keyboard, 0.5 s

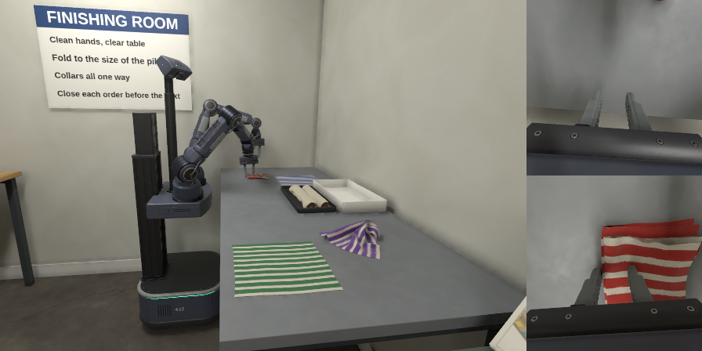R -77 386 1695, 8 100 1, 98 -8 15, 36. L -46 299 1907, 0 100 0, -99 0 -15, 32. Base. Camera 401, 0 22 97, 100 -1 0

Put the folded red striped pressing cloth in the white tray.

R> d5 w1 l2 x16
